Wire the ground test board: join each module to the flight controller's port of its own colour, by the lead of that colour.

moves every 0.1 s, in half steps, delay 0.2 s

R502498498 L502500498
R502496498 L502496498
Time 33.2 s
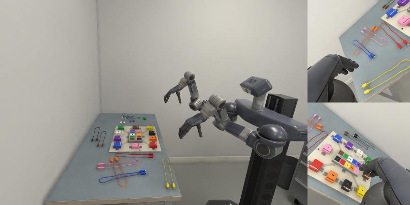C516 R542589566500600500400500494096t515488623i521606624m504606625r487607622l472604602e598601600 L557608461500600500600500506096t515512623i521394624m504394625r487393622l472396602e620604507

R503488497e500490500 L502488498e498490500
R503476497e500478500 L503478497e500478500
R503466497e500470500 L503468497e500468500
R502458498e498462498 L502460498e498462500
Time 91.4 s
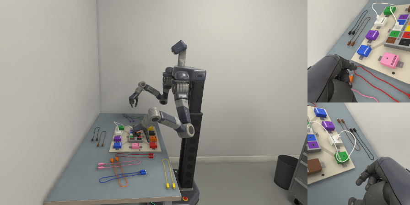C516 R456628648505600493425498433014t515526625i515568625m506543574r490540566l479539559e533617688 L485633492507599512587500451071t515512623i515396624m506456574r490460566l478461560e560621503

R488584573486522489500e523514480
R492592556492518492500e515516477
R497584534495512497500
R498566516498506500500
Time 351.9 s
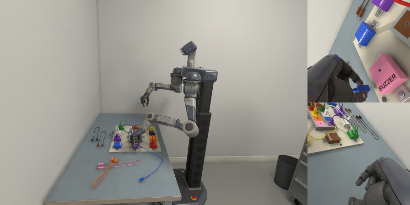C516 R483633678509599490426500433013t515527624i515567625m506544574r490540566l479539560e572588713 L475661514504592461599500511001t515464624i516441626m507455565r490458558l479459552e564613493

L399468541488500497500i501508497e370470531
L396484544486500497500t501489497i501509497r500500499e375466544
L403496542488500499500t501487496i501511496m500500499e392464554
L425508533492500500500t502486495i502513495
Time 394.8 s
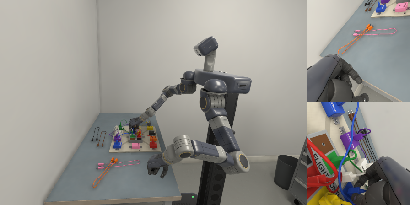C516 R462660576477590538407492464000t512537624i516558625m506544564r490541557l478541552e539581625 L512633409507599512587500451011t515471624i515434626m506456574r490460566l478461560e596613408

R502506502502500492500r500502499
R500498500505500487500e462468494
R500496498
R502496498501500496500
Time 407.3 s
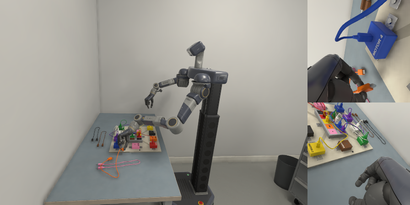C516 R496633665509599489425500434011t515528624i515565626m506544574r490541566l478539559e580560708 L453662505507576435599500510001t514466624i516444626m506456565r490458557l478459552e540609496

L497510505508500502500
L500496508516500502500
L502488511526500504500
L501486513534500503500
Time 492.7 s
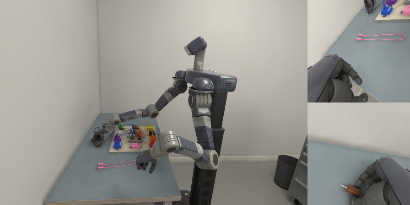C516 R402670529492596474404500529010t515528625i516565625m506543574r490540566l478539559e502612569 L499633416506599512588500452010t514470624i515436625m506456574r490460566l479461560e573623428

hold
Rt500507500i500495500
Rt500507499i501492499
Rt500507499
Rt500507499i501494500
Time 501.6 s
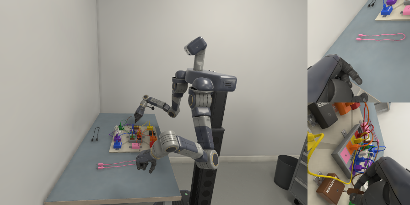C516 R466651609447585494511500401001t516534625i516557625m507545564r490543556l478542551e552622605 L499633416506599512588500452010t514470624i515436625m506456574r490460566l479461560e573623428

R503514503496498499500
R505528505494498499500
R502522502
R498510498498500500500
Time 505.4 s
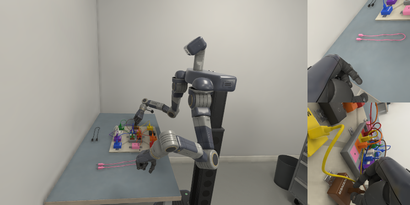C516 R465660609448585491512496401000t516536624i518557625m507545563r490543556l478542550e550622604 L499633416506599512588500452010t514470624i515436625m506456574r490460566l479461560e573623428

Rt505520493i504480492
Rt503516494i502484493
Rt501505498i497494497
Rt499497500i492505500
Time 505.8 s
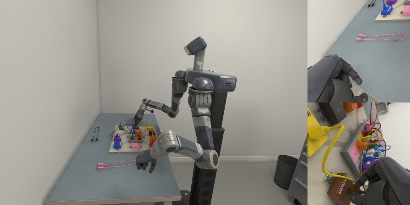C516 R465660609448585491512496401000t517536624i520557626m507545563r490543556l478542550e550622604 L499633416506599512588500452010t514470624i515436625m506456574r490460566l479461560e573623428

Rt499494501i498504501
Rt499494501i498506501
Rt500494500i499506500
Rt500495500i498508500m500499505r500498503l500498504
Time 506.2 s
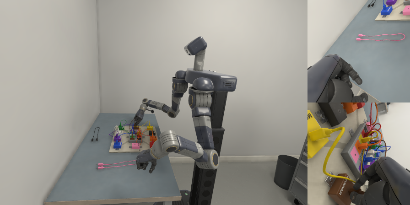C516 R466660609448585491512496401000t516536624i517557625m507545563r490543556l478542550e551622604 L499633417506599512588500452010t514470624i515436625m506456574r490460566l479461560e573623428

Rt499497500i498507500m500499504r500499503l500499503
R502496500m500499508r500498506l501498506
R510486502i499500500r500499503l501499502
R518474504i500499500m500501504l501498503
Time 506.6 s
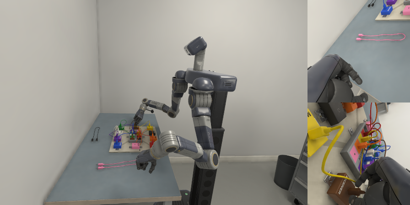C516 R465659609448585491512496401009t516530624i516564625m507544565r490542557l478541552e550622604 L499633416506599512588500452010t514470624i515436625m506456574r490460566l479461560e573623427

R523462509i500498500m500500502r500500502l501499503
R524452513500500498500m500500502
R512448509504500482500r500500502
R500448502506498464500m499500502r500500502e467460558
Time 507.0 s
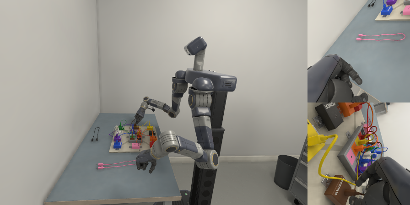C516 R468654610448585491512497401010t515529624i515566625m507544571r490541562l479538557e552622604 L499633416506599512588500452010t514470624i515436625m506456574r490460566l479461560e573623428

R492444498508498453500l500501501e450436579
R490440498510498447500r500500502e440414585
R492442498509500449500r500499501e438408574
R494452499507502459500r500499501e447418554
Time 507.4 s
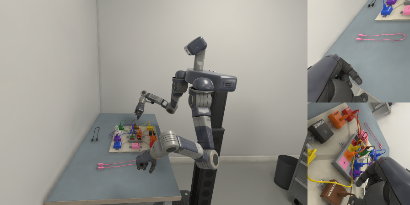C516 R470643612470595495512498401010t515529624i515565625m506543574r490541565l479539559e546614616 L499633416506599512588500452010t514470624i515436625m506456574r490460566l479461560e573623428

R498472500503500476500e469452528
hold
hold
hold
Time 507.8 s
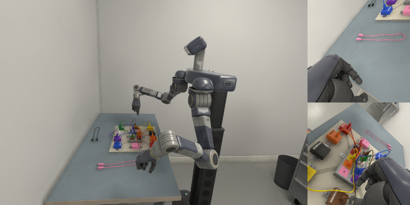C516 R469633612500600500512500401010t515529624i515565625m506543574r490540566l479539559e535597628 L499633416506599512588500452010t514470624i515436625m506456574r490460566l479461560e573623428

hold
hold
R502500498
R502502498
hold
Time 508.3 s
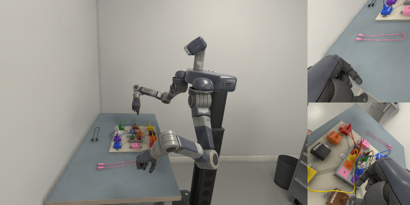C516 R469633612500600500512500401010t515529624i515565625m506543574r490540566l479539559e535597628 L499633416506599512588500452010t514470624i515436625m506456574r490460566l479461560e573623427

hold
hold
B503497500
B512488501
B523478502
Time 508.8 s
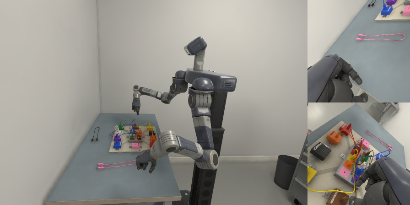C516 R469633612500600500512500401010t515529624i515565625m506543574r490540566l479539559e535597628 L499633416506599512588500452010t514470624i515436625m506456574r490460566l479461560e573623427

B528473502
B526475501
B518483501
R511492494
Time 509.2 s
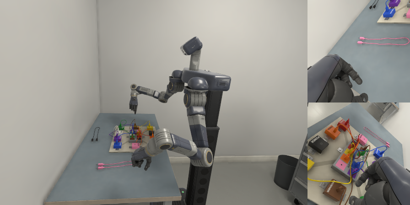C516 R460633618500600500512500401010t515529624i515565625m506543574r490540566l479539559e525597635 L491633423506599512588501453010t514470624i515436625m506456574r490460566l479461560e564623435

hold
hold
hold
hold
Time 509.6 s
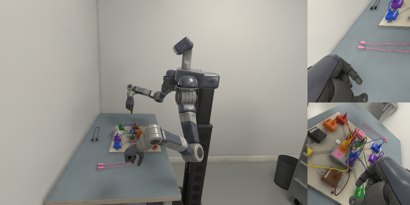C516 R454634622500600500512500401010t515529624i515565625m506543574r490540566l479539559e521598639 L485633427506599512588500453010t514470624i515436625m506456574r490460566l479461560e559623439

hold
hold
hold
hold
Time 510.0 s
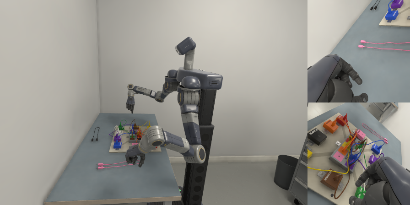C516 R454634622500600500513500401010t515529624i515565625m506543574r490540566l479539559e520597638 L485633427507599512588500453010t514470624i515436625m506456574r490460566l479461560e559623438

hold
R482496482500512498500t500499500e492488507
R459494462501526494500e483484504
R441496442500540492500e472498490
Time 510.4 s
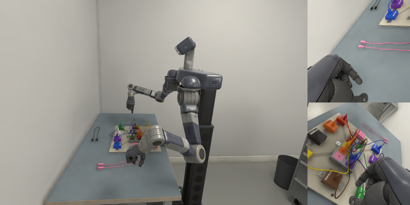C516 R455633622500600500513500401010t515529624i515565625m506543574r490540566l479539559e521598639 L486633427506599512588500453010t514470624i515436625m506456574r490460566l479461560e559623438

R429504425500552492500e464512478
R422510417498558491500e460522469
R419514414496558491500e459524462
R418518416496558491500
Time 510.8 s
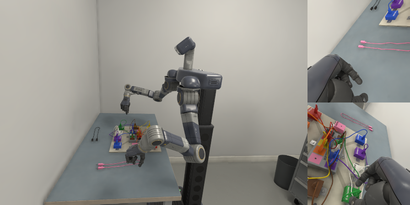C516 R442633610506600499484500401011t515528624i515565625m506543574r490540566l479539559e514597637 L485633427506599512588500453010t514470624i515436625m506456574r490460566l479461560e559623438

R418522418495558493500
R420524419493560494500
R422526419493560494500
R421530421493558494500e460506460
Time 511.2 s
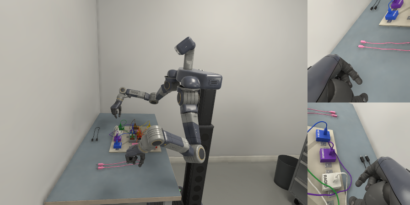C516 R426637593512599493448501415011t515528624i515565625m506543574r490540566l479539559e505601629 L486633427506599512588500453010t514470624i515436625m506456574r490460566l479461560e559623438

R423536421493556496500
R425544424492554498500
R432548430492552498500
R450552448494540499500i501500500
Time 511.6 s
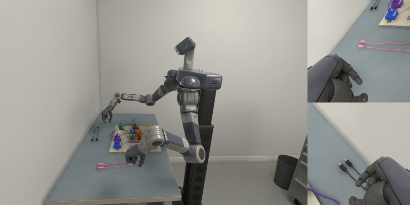C516 R406644573512597481413501450011t515528624i515565625m506543574r490540566l479539559e496602619 L486633427506599512588500453010t514470624i515436625m506456574r490460566l479461560e559623438

R470552469496526501500
R487532487i499500500
R498510498500504502500i499500500
R502500502
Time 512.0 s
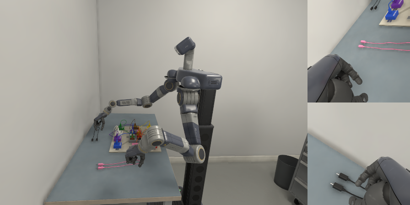C516 R395654561508596474403501476011t515528624i516565625m506543574r490540566l479539559e489604609 L485633427506599512588500453010t514470624i515436625m506456574r490460566l479461560e559623438

hold
R502500498
R500510490
R498520479
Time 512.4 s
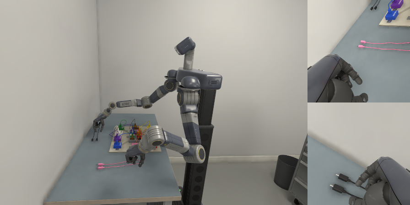C516 R394657560506596473402500479011t515528624i515565625m506543574r490540566l479539559e489605608 L486633427506599512588500453010t514470624i515436625m506456574r490460566l479461560e559623438

R500530473500498500500
R499536475
R498538479e488498479
R499538485
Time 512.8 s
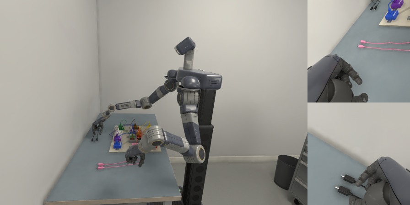C516 R393662555506596473402500478011t515528624i515565625m506543574r490540566l479539559e488605604 L486633427506599512588500453010t514470624i515436625m506456574r490460566l479461560e559623438

R501530494
R502522498500498500500
R502510500
hold
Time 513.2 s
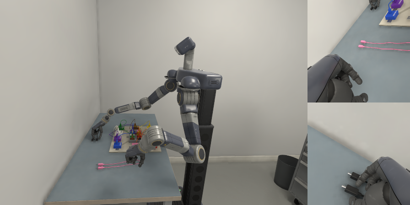C516 R393670552507596473402501478011t515528624i515565625m506543574r490540566l479539559e486606600 L486633427506599512588500453010t514470624i515436625m506456574r490460566l479461560e559623438

hold
hold
Rt500504500i500496500
Rt500505500
Ri501495500
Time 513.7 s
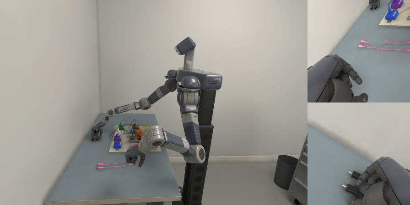C516 R393671552507596473403501478011t515528624i515565625m506543574r490540566l479539559e486606599 L486633427506599512588500453010t514470624i515436625m506456574r490460566l479461560e559623438

R502502500t500506500i501495500
Rt499506500i500495500
Ri500495500
Rt499507499i500495500
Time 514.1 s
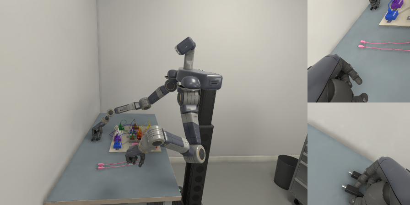C516 R393670552507596473403501478005t516531625i516560626m506543574r490540566l479539559e486606599 L486633427506599512588500453010t514470624i515436625m506456574r490460566l479461560e559623438

Rt500506498i501497499
Rt500511497i501492497m500500499r500500498l500500499
Rt501516495i502487495m501500497r500500497l500500497
R504500501t501517494i502486494
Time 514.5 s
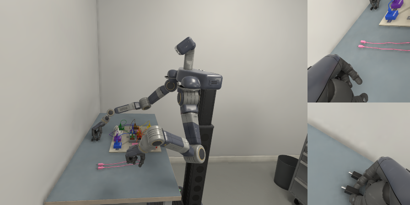C516 R393670552507596473403501478003t515532625i516557626m506543574r490540566l479539559e486606599 L486633427506599512588500453010t514470624i515436625m506456574r490460566l479461560e559623438

R507484497503496503500t501517494m500500497r500500497l501500497
R512464490509488504500i502486495m500500497r500500497l501501498
R525454479517472506500t501511497i502489497m500500497l501501498
R538456467526458510500t501509498i502491497m500500497r500500497l500500498
